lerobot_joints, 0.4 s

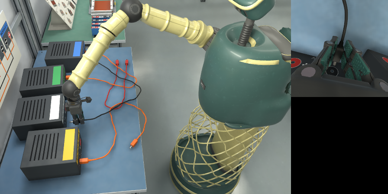R joints 118 4 34 75 -40 -55 39, 879 0 909, 0 0 -100, -1 100 0, 20. Torso joints 631. Camera 712 899 1978, -15 -68 -72, -98 19 2
{"j1.pos": 117.6, "j2.pos": 4.3, "j3.pos": 33.8, "j4.pos": 75.0, "j5.pos": -39.7, "j6.pos": -54.7, "j7.pos": 38.8, "grip.pos": 18, "t1.pos": 630.6}

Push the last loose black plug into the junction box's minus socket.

{"j1.pos": 117.6, "j2.pos": 4.4, "j3.pos": 33.7, "j4.pos": 75.1, "j5.pos": -39.7, "j6.pos": -54.7, "j7.pos": 38.7, "grip.pos": 0, "t1.pos": 630.6}
